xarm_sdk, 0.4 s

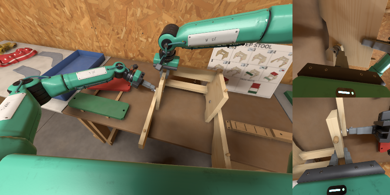R 593 -63 165, 17 -4 -98, 22 97 0, 19. L 566 -4 99, -20 -90 -38, -26 -32 91, 0. Base. Camera 131 5 538, 63 4 -77, 6 -100 0
right.set_servo_cartesian([592.6, -62.8, 165.3, -180.0, 10.0, 167.1])
right.set_gripper_position(146)
left.set_servo_cartesian([566.1, -3.8, 99.1, 112.4, -9.7, -16.5])
left.set_gripper_position(0)
base.move(0.0, 0.0, 0.0)

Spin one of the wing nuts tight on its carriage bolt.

right.set_servo_cartesian([592.6, -62.7, 160.5, -179.8, 9.9, 167.1])
right.set_gripper_position(0)
left.set_servo_cartesian([551.5, 0.3, 69.6, 112.3, -9.5, -16.7])
base.move(0.0, 0.1, 0.0)
